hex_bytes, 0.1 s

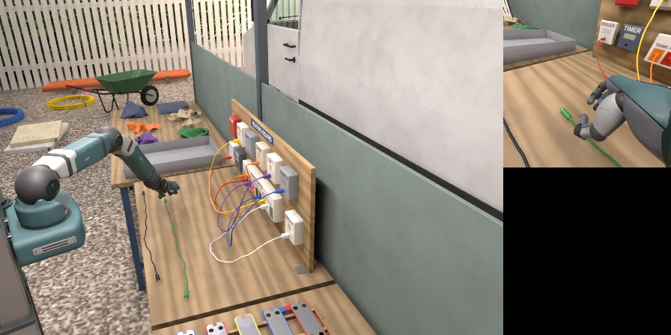R -445 911 1771, -32 85 43, 79 -1 61, 14, tips 17 27 107, 17 68 108, 6 44 74. Base. Camera 964, -2 40 92, 100 4 0

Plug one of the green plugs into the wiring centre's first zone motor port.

7E07E187A80F8057F2D98800800800800800800800800800800800800
